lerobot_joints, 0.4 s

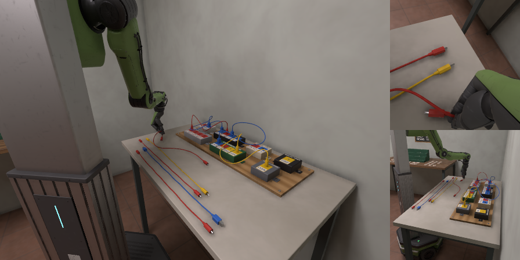R joints 23 -6 63 -86 -70, 480 -128 840, -20 -50 -84, 24 81 -53, 0, tips 8 45 124, 18 48 125, 6 45 63, -10 43 56. Torso joints 867. Base. Camera -542 -494 1258, 92 14 -36, 14 -99 -2
{"j1.pos": 22.8, "j2.pos": -5.7, "j3.pos": 62.8, "j4.pos": -86.4, "j5.pos": -69.7, "grip.pos": 0, "thumb_x.pos": 8.3, "thumb_y.pos": 45.1, "thumb_z.pos": 124.0, "index_x.pos": 17.5, "index_y.pos": 47.7, "index_z.pos": 124.5, "middle_x.pos": 6.1, "middle_y.pos": 45.3, "middle_z.pos": 63.0, "ring_x.pos": -10.2, "ring_y.pos": 42.9, "ring_z.pos": 55.6, "t1.pos": 867.3, "forward.pos": 0.0, "left.pos": 0.0, "turn_left.pos": 0.0}

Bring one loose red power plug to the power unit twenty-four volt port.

{"j1.pos": 16.9, "j2.pos": -5.6, "j3.pos": 69.6, "j4.pos": -85.3, "j5.pos": -72.0, "grip.pos": 0, "thumb_x.pos": 16.6, "thumb_y.pos": 57.7, "thumb_z.pos": 119.7, "index_x.pos": 19.8, "index_y.pos": 36.5, "index_z.pos": 119.6, "middle_x.pos": 6.1, "middle_y.pos": 45.1, "middle_z.pos": 62.4, "ring_x.pos": -10.1, "ring_y.pos": 42.3, "ring_z.pos": 56.0, "t1.pos": 867.3, "forward.pos": -0.1, "left.pos": 0.0, "turn_left.pos": 0.0}
